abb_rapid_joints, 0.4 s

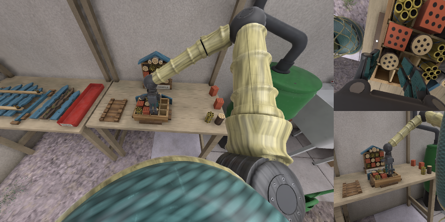R joints 120 39 40 115 -79 -55 3, 662 -195 117, 0 -1 -100, 87 -50 0, 59. Torso joints 712. Head -26 49. Camera 121 -34 736, 58 -29 -76, -44 -90 0
MoveAbsJ [119.6,38.6,40.4,115.2,-79.5,-54.9,2.9], vmax, fine, tool0;
g_MoveTo 59.4;
Set_torso [711.5];
Set_head [-26.1,49.5];

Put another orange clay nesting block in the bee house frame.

MoveAbsJ [125.9,47.1,37.8,118.2,-78.3,-59.2,-3.4], vmax, fine, tool0;
g_MoveTo 66.1;
Set_head [-26.0,49.5];
